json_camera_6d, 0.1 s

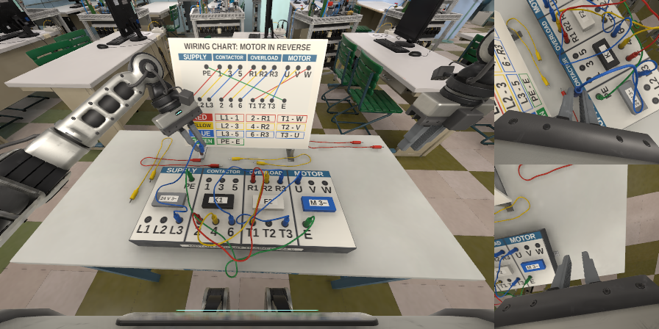R 399 -48 401, 0 65 76, 100 0 1, 21. L -141 -57 483, 40 72 57, -67 65 -36, 12. Base. Head 0 50. Camera 496, 0 -64 -77
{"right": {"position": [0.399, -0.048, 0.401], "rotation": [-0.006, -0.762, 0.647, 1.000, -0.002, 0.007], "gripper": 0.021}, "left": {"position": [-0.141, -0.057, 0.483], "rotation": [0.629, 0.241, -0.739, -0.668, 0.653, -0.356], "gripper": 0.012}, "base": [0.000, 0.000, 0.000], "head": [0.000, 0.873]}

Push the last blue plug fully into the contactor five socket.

{"right": {"position": [0.399, -0.048, 0.401], "rotation": [-0.006, -0.762, 0.647, 1.000, -0.002, 0.007], "gripper": 0.021}, "left": {"position": [-0.093, -0.031, 0.467], "rotation": [0.597, 0.035, -0.801, -0.631, 0.638, -0.442], "gripper": 0.006}, "base": [0.000, 0.000, 0.000], "head": [-0.003, 0.872]}
